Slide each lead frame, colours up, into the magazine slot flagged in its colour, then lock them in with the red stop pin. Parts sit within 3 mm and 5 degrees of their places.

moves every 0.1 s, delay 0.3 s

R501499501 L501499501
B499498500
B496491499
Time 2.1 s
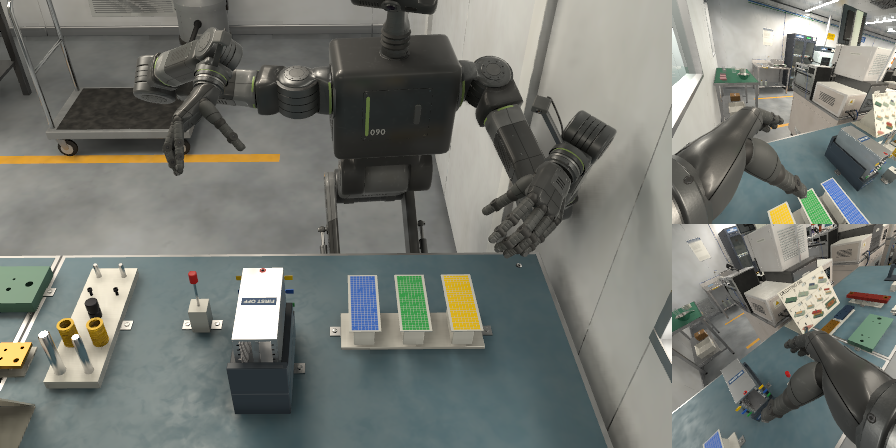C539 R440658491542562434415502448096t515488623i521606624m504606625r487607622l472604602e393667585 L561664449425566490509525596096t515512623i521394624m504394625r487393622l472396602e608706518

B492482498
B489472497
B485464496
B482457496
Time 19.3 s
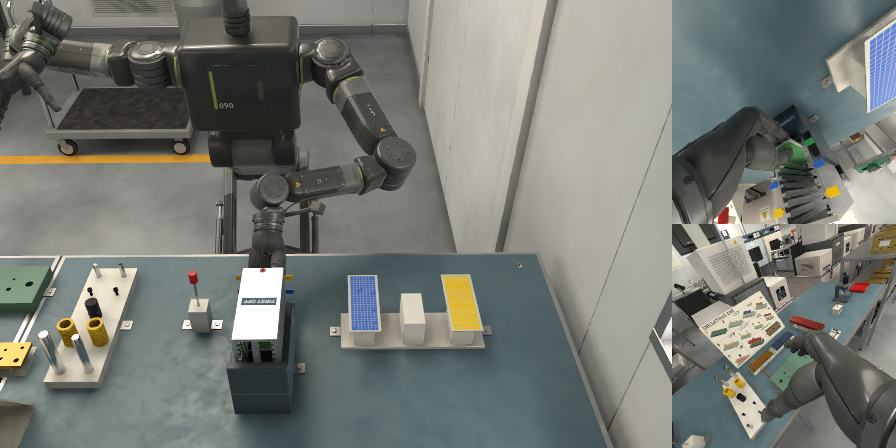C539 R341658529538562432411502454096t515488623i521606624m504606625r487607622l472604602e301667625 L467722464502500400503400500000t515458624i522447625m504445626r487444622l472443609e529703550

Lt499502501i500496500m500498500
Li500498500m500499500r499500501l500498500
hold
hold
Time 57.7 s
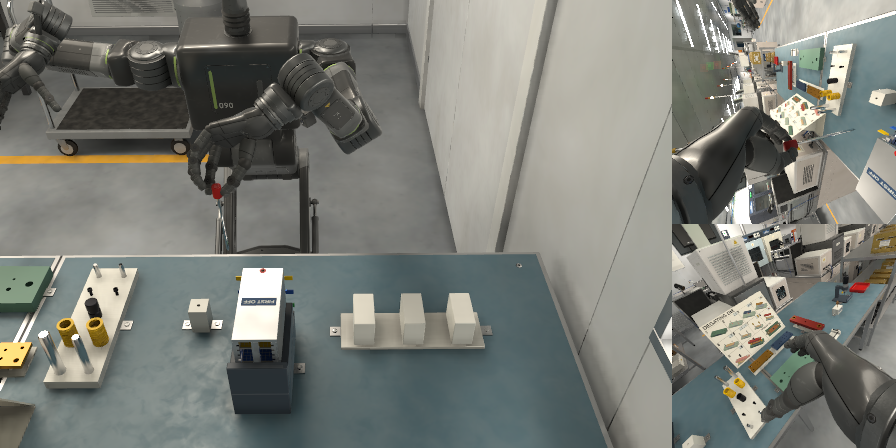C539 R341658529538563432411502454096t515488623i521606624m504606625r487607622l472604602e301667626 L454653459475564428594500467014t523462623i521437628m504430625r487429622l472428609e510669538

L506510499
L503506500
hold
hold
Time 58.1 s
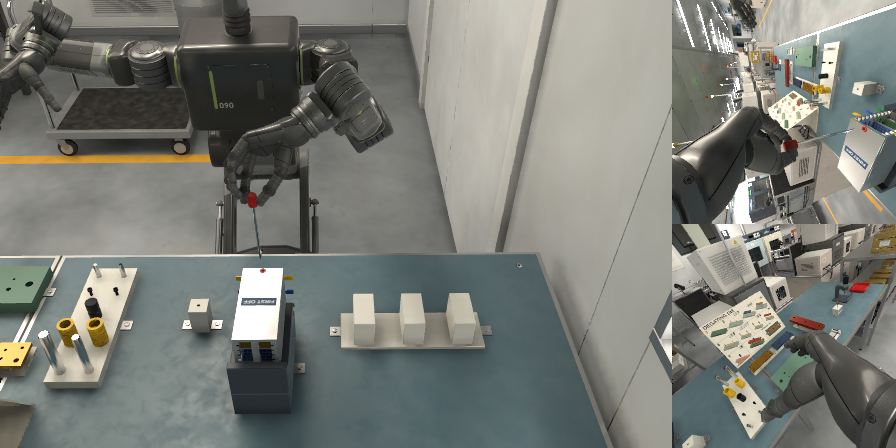C539 R341658529538562432411502454096t515488623i521606624m504606625r487607622l472604602e301667626 L465656457475564428594500467014t523462623i521437628m504430625r487429622l472428609e513670538

hold
hold
L501502502499500501500
L501505501
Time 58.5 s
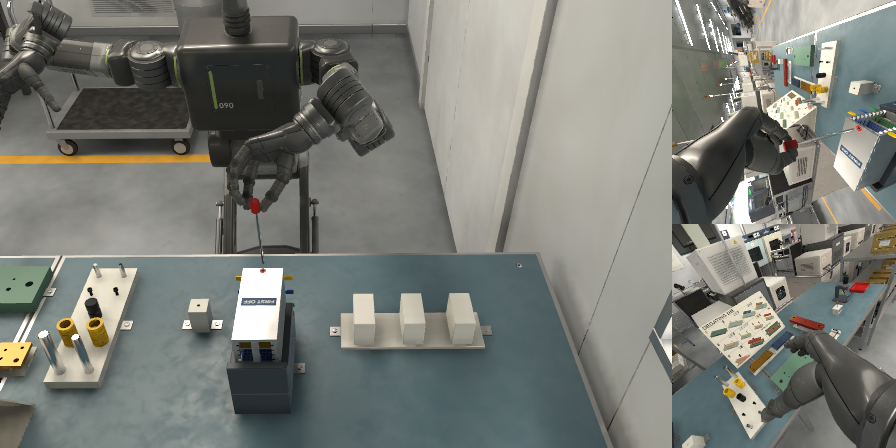C539 R341658529538562432411502454096t515488623i521606624m504606625r487607622l472604602e301667626 L465658456475564428594500467014t523462623i521437628m504430625r487429622l472428609e514672538

L502506501499500501500
L502504501499500501500
L501502501499500501500
L501499501
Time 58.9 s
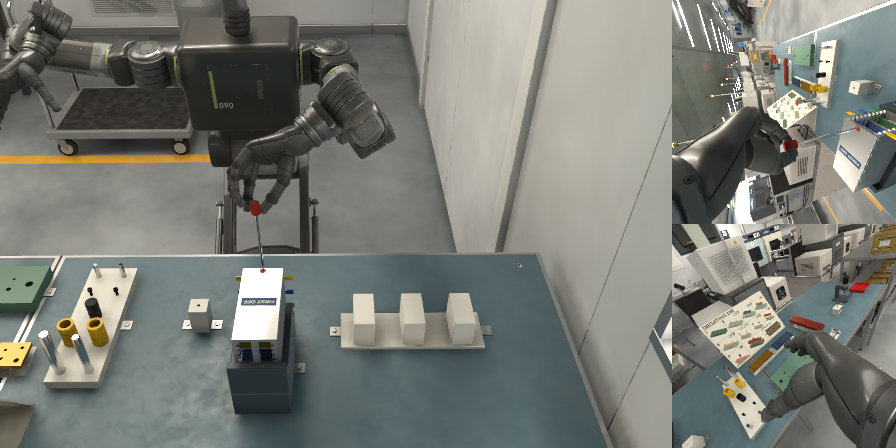C539 R341658529538563432411502454096t515488623i521606624m504606625r487607622l472604602e301667626 L465660456474563427594501467014t523462623i521437628m504430625r487429622l472428609e515674539

hold
hold
L502500501
L502501501
L501504501
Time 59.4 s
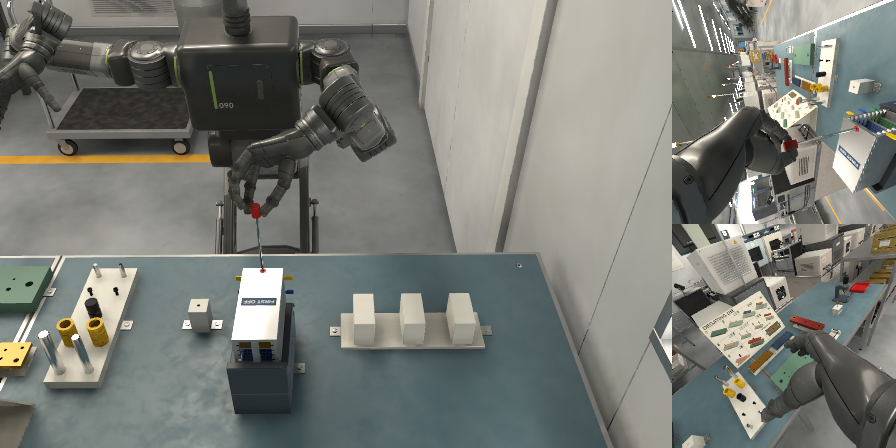C539 R341658529538562432411502454096t515488623i521606624m504606625r487607622l472604602e301667626 L465660456474562426594501467014t523462623i521437628m504430625r487429622l472428609e515675539

L501507501
L501514501
L501521501
L502529501
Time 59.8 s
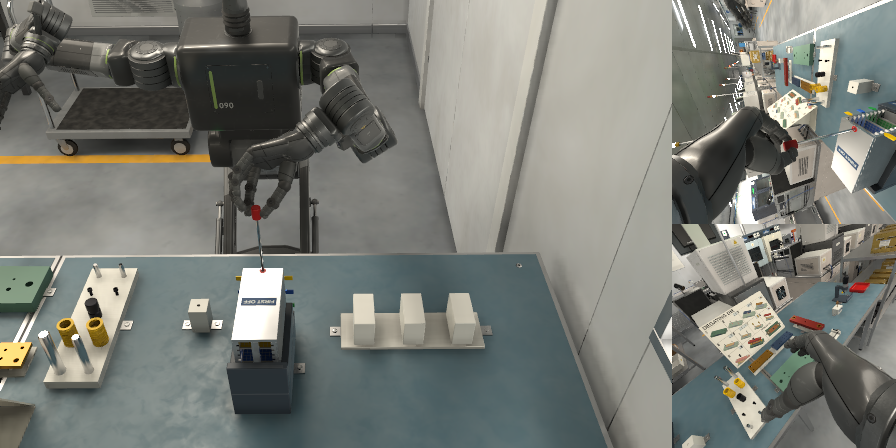C539 R341658529538562432411502454096t515488623i521606624m504606625r487607622l472604602e301667626 L465662456474562426594501467014t523462623i521437628m504430625r487429622l472428609e515677539

L502532501
L501532501
L500529501
L501524501
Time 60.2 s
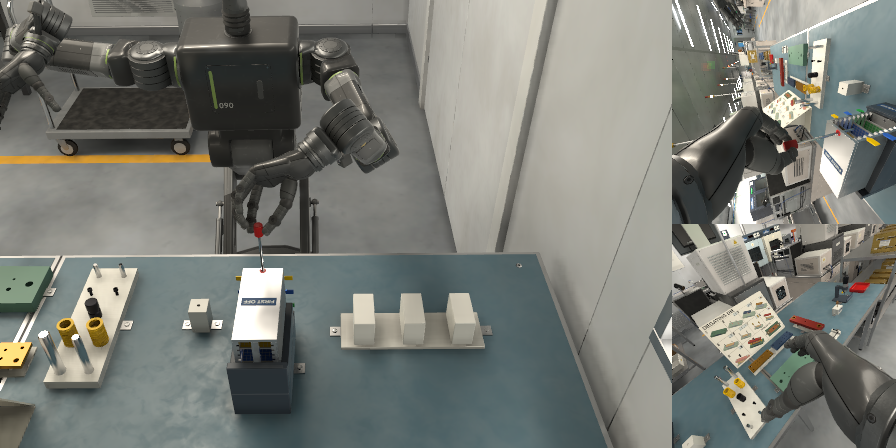C539 R341658529538563432411502454096t515488623i521606624m504606625r487607622l472604602e301667626 L466673456474562426595501467014t523462623i521437628m504430625r487429622l472428609e517684540

L501518502
L501512501
L501507501
hold
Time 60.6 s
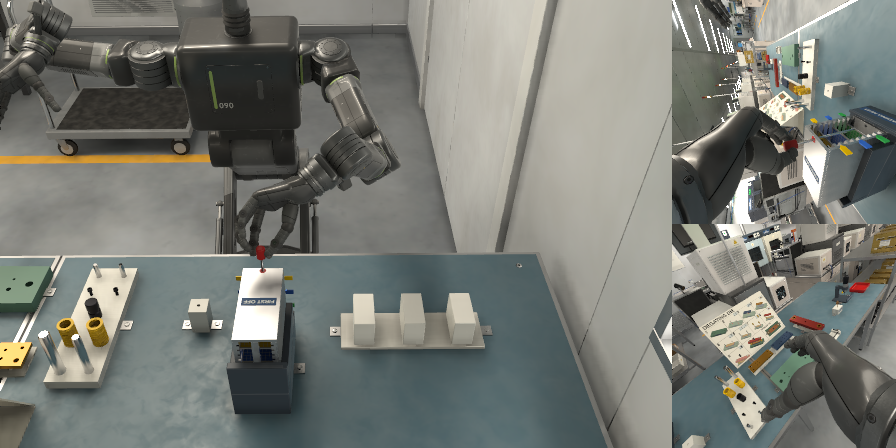C539 R341658529538563432411502454096t515488623i521606624m504606625r487607622l472604602e301667626 L466686456474562426594501467014t523462623i521437628m504430625r487429622l472428609e518695543

hold
hold
L501499501
hold
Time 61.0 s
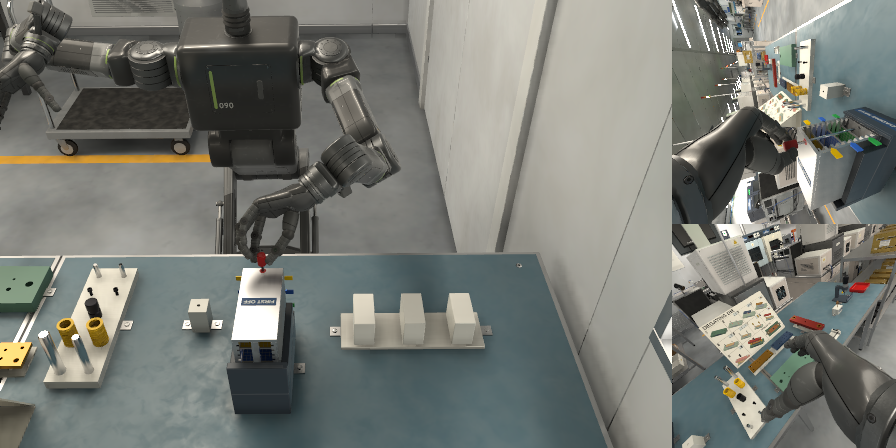C539 R341658529538562432411502454096t515488623i521606624m504606625r487607622l472604602e301667626 L466688456474562426594501467014t523462623i521437628m504430625r487429622l472428609e519696543

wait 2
L501502501499500500500
L501505501
L502506501
L501506501
L501506501
L501504501
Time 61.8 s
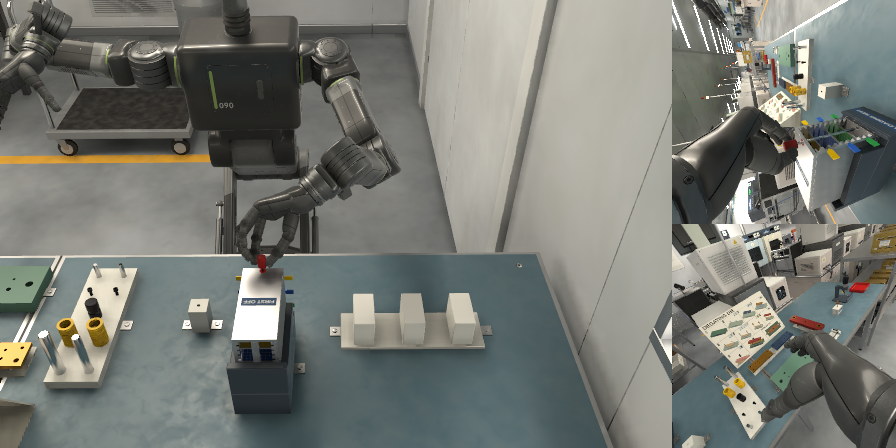C539 R341658529538562432411502454096t515488623i521606624m504606625r487607622l472604602e301667626 L466689456474562426594501467014t523462623i521437628m504430625r487429622l472428609e519697544

L501501501
hold
hold
hold
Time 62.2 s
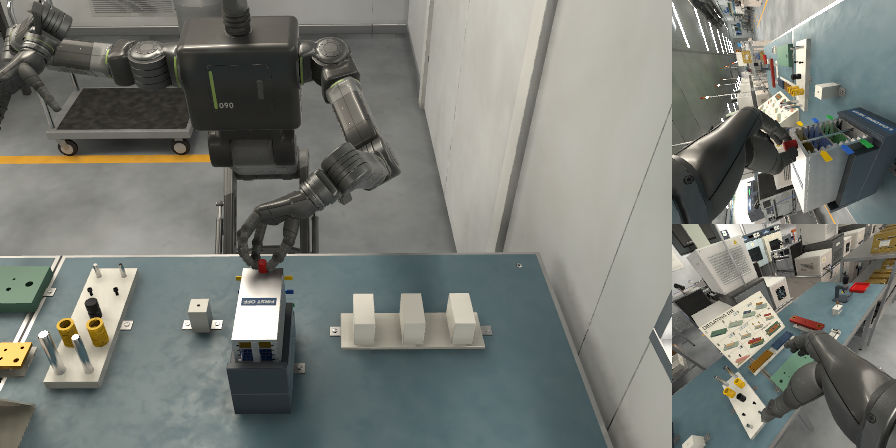C539 R341658529538562432411502454096t515488623i521606624m504606625r487607622l472604602e301667626 L466692456474562426594501467014t523462623i521436628m504430625r487429622l472428609e519699544

hold
Lt500511501i500495500m500499500
Lt501514501
Lt502514500i499495500
Lt500507500i500495500
Lt498500500i500495499
Lt497498501i501495500
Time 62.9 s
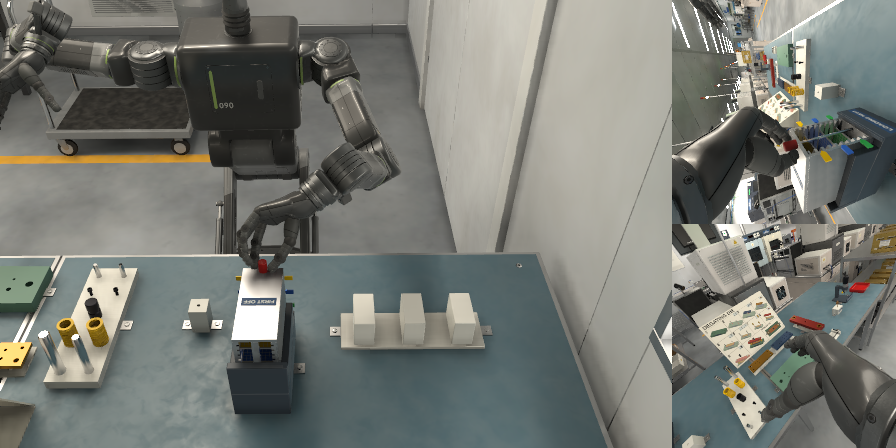C539 R341658529538562432411502454096t515488623i521606624m504606625r487607622l472604602e301667626 L466692457474562426594501467026t524472624i521433628m504429625r487429622l472428609e519699544

Li500497499
Li500500499
hold
Li500502499
